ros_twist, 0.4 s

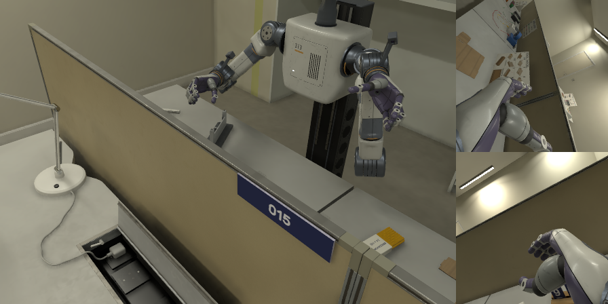R 537 -108 1009, 52 81 -27, 83 -42 36, 46, tips 15 16 124, 21 77 126, 4 78 125, -12 78 122, -27 83 110. L 487 463 1198, 100 6 2, 5 -96 26, 96, tips 15 12 123, 21 -106 124, 4 -106 125, -13 -107 122, -28 -104 102. Base. Camera 1296 854 1626, -55 -61 -57, -75 66 1

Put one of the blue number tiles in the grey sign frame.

right_twist: {linear: {x: 0.054, y: -0.042, z: -0.056}, angular: {x: -0.65, y: 0.31, z: -0.06}}
right_gripper: {position: 0.025}
right_thumb: {thumb_x: 0.000, thumb_y: 0.013, thumb_z: 0.000}
right_index: {index_x: 0.000, index_y: -0.021, index_z: 0.000}
right_middle: {middle_x: 0.000, middle_y: -0.019, middle_z: 0.000}
right_ring: {ring_x: 0.000, ring_y: -0.019, ring_z: 0.000}
right_little: {little_x: 0.000, little_y: -0.016, little_z: 0.000}
left_twist: {linear: {x: 0.000, y: 0.000, z: 0.000}, angular: {x: 0.00, y: 0.00, z: 0.00}}
left_gripper: {position: 0.096}
left_thumb: {thumb_x: 0.000, thumb_y: 0.000, thumb_z: 0.000}
left_index: {index_x: 0.000, index_y: 0.000, index_z: 0.000}
left_middle: {middle_x: 0.000, middle_y: 0.000, middle_z: 0.000}
left_ring: {ring_x: 0.000, ring_y: 0.000, ring_z: 0.000}
left_little: {little_x: 0.000, little_y: 0.000, little_z: 0.000}
cmd_vel: {linear: {x: 0.000, y: 0.000}, angular: {z: 0.000}}
